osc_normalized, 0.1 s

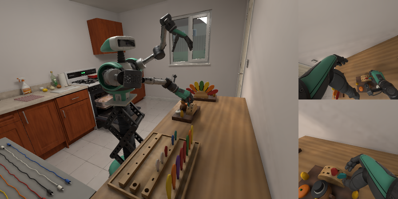R 533 -57 1026, 22 44 -87, 93 -36 5, 27, tips 15 26 124, 23 68 126, 7 68 126, -10 42 61, -22 40 55. L 491 -40 1394, 0 0 -100, -100 0 0, 96, tips 15 12 123, 21 -106 124, 4 -106 125, -13 -107 122, -28 -104 102. Base. Camera 512 -1071 1402, -25 91 -33, 97 23 -8

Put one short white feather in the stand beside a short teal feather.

[-0.021, -0.077, 0.035, -0.015, 0.012, 0.000, 0.42, 0.000, 0.000, 0.000, 0.000, 0.000, 0.000, 0.000, 0.000, 0.000, 0.000, 0.002, 0.006, 0.000, 0.000, 0.000, 0.000, 0.000, 0.000, 0.000, 0.000, 0.000, -1.00, 0.000, 0.000, 0.000, 0.000, 0.000, 0.000, 0.000, 0.000, 0.000, 0.000, 0.000, 0.000, 0.000, 0.000, 0.000, 0.000, 0.000, 0.000]
